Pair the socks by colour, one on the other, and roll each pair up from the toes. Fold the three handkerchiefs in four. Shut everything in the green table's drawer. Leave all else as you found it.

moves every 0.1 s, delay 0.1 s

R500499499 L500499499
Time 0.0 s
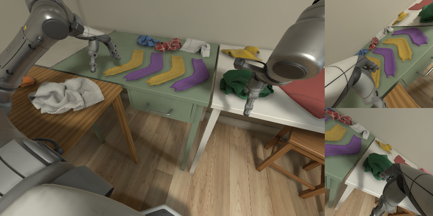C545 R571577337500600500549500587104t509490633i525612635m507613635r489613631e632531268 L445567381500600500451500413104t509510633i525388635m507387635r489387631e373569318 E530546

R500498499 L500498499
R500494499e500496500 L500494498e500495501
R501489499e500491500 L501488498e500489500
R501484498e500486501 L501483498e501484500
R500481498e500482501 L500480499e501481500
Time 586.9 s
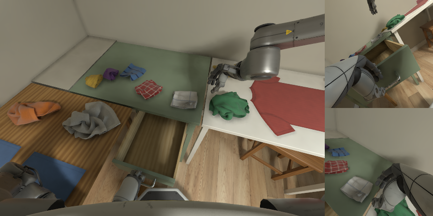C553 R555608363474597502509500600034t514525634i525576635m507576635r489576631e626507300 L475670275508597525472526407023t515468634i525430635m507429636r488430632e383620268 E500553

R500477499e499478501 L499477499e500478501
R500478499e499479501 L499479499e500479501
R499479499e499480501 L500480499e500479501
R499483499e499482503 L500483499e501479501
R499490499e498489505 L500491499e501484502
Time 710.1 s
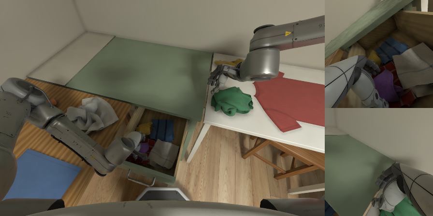C553 R556609362474597502509500600034t514525634i525576635m507576635r489576632e626508300 L471673317499600492484492402083t511499634i525400635m507400636r488399631e393579318 E500553

L500498500
L500499499501500500500
hold
hold
hold
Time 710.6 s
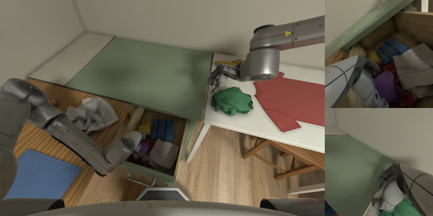C553 R556609362474597502509500600034t514525634i525576635m507576635r489576631e626508300 L471673318499600493484493402083t511499634i525400635m507400636r488399631e393579318 E500553

R499498499 L500497500
R499492499e498494502 L500492500e501491502
R500485499e499486502 L499485499e501484501
R500478499e499480502 L499479499e501479500
R500474498e499476501 L500474499e500476501
R499472498e499476500 L500473499e499475501
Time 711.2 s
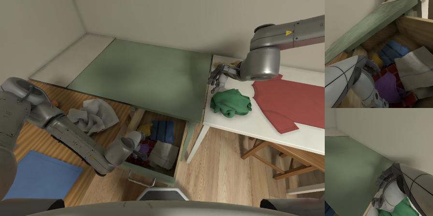C553 R555608362474597502509500600034t514525634i525576635m507576635r489576632e626506300 L471673318499600493484493402083t511499634i525400635m507400636r488399631e393577318 E500553

R499475499e499478501 L499476499e500477501
R499479499e498480502 L499479500e500479500
R500481499e498481503 L500481500e501480500
R500479499e498480503 L500479499e501479500
R499478499e498479503 L500478499e501478500
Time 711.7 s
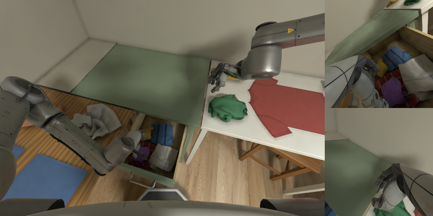C553 R556607362474597502509500600034t514525634i525576635m507576635r489576632e627506299 L471672318499600493484493402083t511499634i525400635m507400636r488399631e393577318 E500553

R499478499e498479502 L500478499e500478500
R499478499e499480502 L499478499e500478501
R500479499e499481502 L499480499e500479501
R500484499e498483504 L500484499e502482500
R500492499e498490505 L500492499e502489500
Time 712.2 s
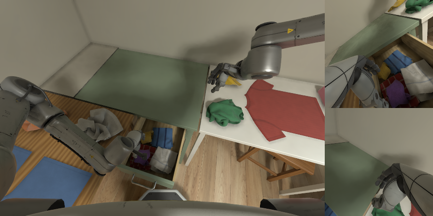C553 R556607362474597502509500600034t514525634i525576635m507576635r489576632e626506300 L471672318499600493484493402083t511499634i525400635m507400636r488399631e393577318 E500553

hold
hold
hold
R499498498
Lt500499500i500501500r500501500
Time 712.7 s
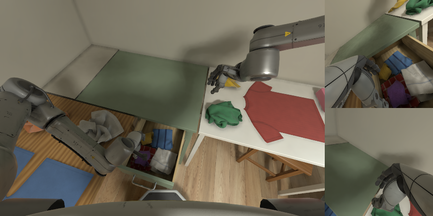C553 R556609362474597502509500600034t514525634i525576635m507576635r489576632e626508300 L471673318499600493484493402083t511499634i525400635m507400636r488399631e393579318 E500553

L501499489t501495500i500505500m500504500r500504500
L502499475500501500500t501495500i500506500r500505500
L502500466500502500500t501495500i500506500m500505499r500505500e496524485
L502500465500502500500t501495500i500506500m500505499r500505500e495525483
L502500466500502500500t501495500i500505500m500505500r500505500e499521488
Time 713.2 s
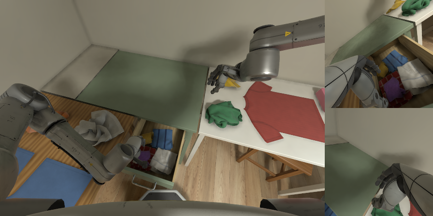C553 R555609362474597502509500600034t514525634i525576635m507576635r489576632e626508300 L472673307499600493482493402071t511493634i525407635m507405635r489405631e392588313 E500553

L502500467499503500500t501495500i500505500m500505500r500505500e500520487
L502501469t501495500i500505500m500505500r500505500e496525480
L502501470500502501500t501495500i500505500m500505500r500505500e497524481
L501503470500502501500t501496500i500505500m500505500r500505500e496525478
L500505470500502500500t501496500i500505500m500505500r500505500e494526473
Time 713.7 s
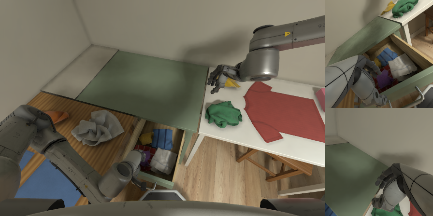C553 R555609362474597502509500600034t514525634i525576635m507576635r489576632e626508300 L473674291498600492478492403055t513485634i525415635m506413635r489413631e391601303 E500553

L500508469t501496500i500505500m500505500r500505500e492527468
L500511470501501500500i500505500m500505500r500505500e494526467
L500514472501501500500t501496500i500505500m500504500r500505500e497522471
L500516473i500505500m500504500r500505500e496521469
L500517476500501499500t501496500i500505500m500504500r500505500e496517471
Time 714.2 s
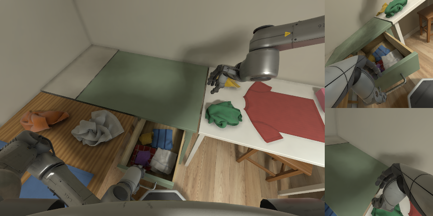C553 R556609362474597502509500600034t514525634i525576635m507576635r489576632e626508301 L473680276498600493476493403041t514479634i525423635m506421635r489421631e389614286 E500553

L500518479501502499500i500505500m500504500r500505500
L500519483t501497500i500505500m500504500r500505500
L500520486502501499500t500497500i500505500m500504500r500505500
L499522488t501497500i500505500m500504500r500505500e504507492
L499523489502501499500t500497500i500505500m500504500r500505500e505507493
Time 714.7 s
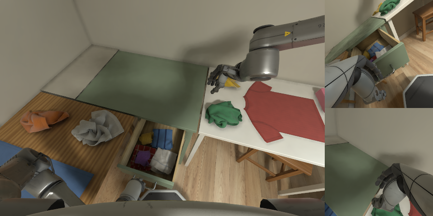C553 R555609363474597502509500600034t514525634i525576635m507576635r489576631e626508301 L474690267499600495474495404029t514475634i525431635m506427635r489429631e389620278 E500553

L499523490502501499500t501496500i500505500m500504500r500505500e502508487
L499523493502501499500i500505500m500504500r500505500e499508480
L499522496502500500500t501496500i500505500m500504500r500505500e499507483
L499520499502500500500t501497501i500505500m500504500r500505500
L500519500t501496501i500505500m500504500r500505500
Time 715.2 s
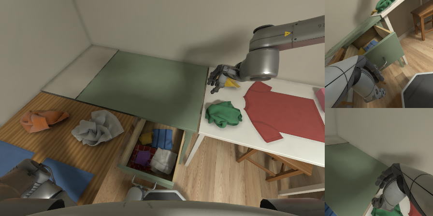C553 R556609363474597502509500600034t514525634i525576635m507576635r489576632e626508301 L474703263499600499473499404017t515469634i525439636m506434635r489437631e390624270 E500553

L500517502501501499500t501496500i500505500m500505500r500505500
L501511501t501494500m500505500r500505500
L500504500t501494500m500505500
Lt501495500m500505500
Lt501495500m500505500
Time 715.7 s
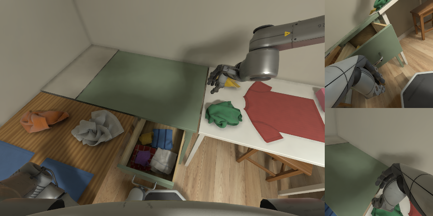C553 R555609363474597502509500600034t514525634i525576635m507576635r489576632e626508301 L474709264500600500472500404002t516462634i525445636m506442635r489444632e391625269 E500553

Lt501495500m500503500
L501500501t501495500
L501500504501500500500t500498499i500502499
L502499506t501488495i498508497m500504498
L502499507501500500500t503475489i497514494m500507496e503499508
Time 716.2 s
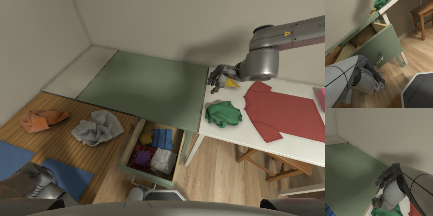C553 R555609363474597502509500600034t514525634i525576635m507576635r489576632e626508301 L474709265500600501472501404000t517457634i525445635m506445635r489445631e391625270 E500553

L503499508t503476490i497514494
L503500510501500500500t501485494i497509496m500501499
L504500513501500499500t501496498i497503499m500497501
L505500515502500499500t500501500i498500500m500496502
L505500517
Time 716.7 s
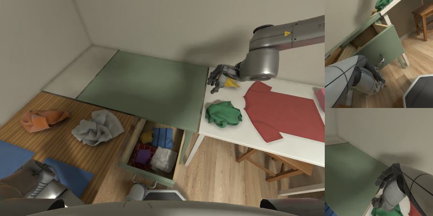C553 R556609363474597502509500600034t514525634i525576635m507576635r489576631e626508301 L475709270501600503472503404000t518455634i525445636m506450633r489445631e393625273 E500553

L505500518502501500500m500495501e504497512
L505500520502501500500e505496513
L505500521502500499500e505497512
L506501522i500502499m500495502e504497512
L506501522501500499500e505497512
